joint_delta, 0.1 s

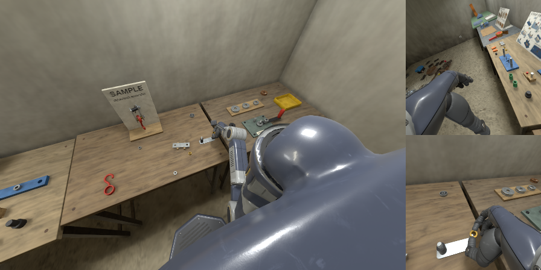R joints 67 -2 -29 102 16 -57 20, 450 -384 874, 39 31 -87, 62 -78 0, 5, tips 18 31 106, 19 59 108, 7 44 67, -10 41 60, -21 40 54. L joints 99 103 -65 119 68 -107 107, 341 479 1214, 25 8 -97, -3 -100 -9, 96, tips 15 12 123, 21 -106 124, 4 -106 125, -13 -107 122, -28 -104 102. Torso joints 654. Base. Head -36 53. Camera 92 -43 1507, 49 -36 -80, -59 -81 0

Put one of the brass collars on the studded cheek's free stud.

R496502495496494506510497t500501499i501497498m500500500r500500500l500500500 L501500501501500500500500 B500500500
